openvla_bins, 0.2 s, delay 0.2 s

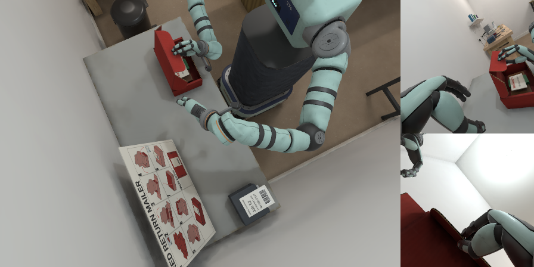R -95 -308 868, -91 38 -16, 9 -21 -97, 0, tips 13 34 103, 18 46 106, 4 47 106. L -31 -90 772, -18 -10 98, 84 51 20, 50, tips 12 -8 104, 17 -71 106, 3 -70 105. Base. Camera 1772, 0 -18 -98

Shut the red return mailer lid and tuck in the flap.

128 128 125 130 133 127 0 128 125 130 129 132 130 128 130 129 128 128 128 128 128 128 157 128 128 128 128 128 128 128 128 128 128 128 128
